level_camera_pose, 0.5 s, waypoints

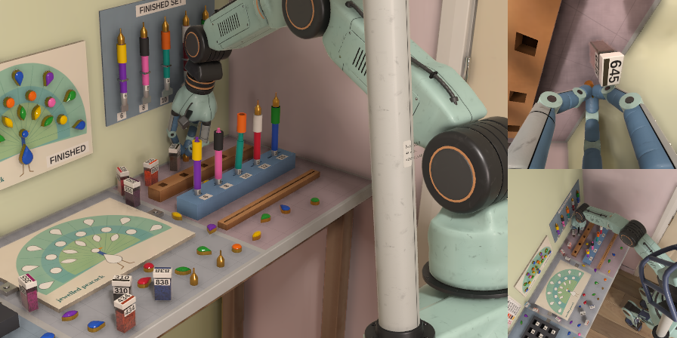R -132 702 1647, -20 96 17, -72 -27 64, 1, tips 0 -8 147, 7 4 148, -8 4 148. Camera 733, 1 41 91, 100 -2 0
R467676662480596517428473564001t500500500i500500500m500500500

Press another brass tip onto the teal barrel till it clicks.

R468671661480596517428473564000t500503498i493496496m507496496
